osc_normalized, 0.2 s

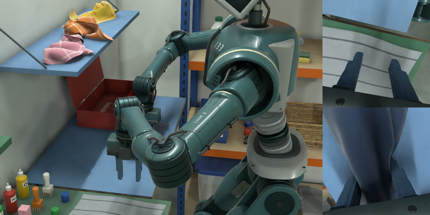R 377 -106 15, 0 0 -100, 100 -5 0, 39. L 342 242 93, 1 0 -100, -100 0 -1, 41. Base. Camera 58 1268 799, 17 -89 -42, -98 -19 0

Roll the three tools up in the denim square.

[0.000, 0.000, 0.000, 0.000, 0.000, 0.000, 0.34, 0.000, 0.000, 0.000, 0.000, 0.000, 0.000, 0.26, 0.000, 0.000, 0.000]
